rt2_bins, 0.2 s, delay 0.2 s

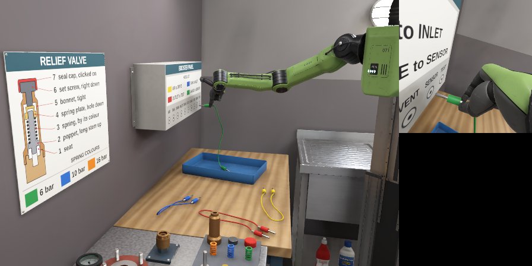R 349 -762 348, 5 -44 -90, -71 -65 28, 0, tips 15 38 124, 16 57 126, 7 44 65, -10 42 57. Base. Camera 1289 779 599, -48 -85 -22, -87 49 1

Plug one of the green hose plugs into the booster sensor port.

0 126 130 128 127 129 128 255 128 128 128 128 128 128 128 128 128 128 128 128 128 128 128
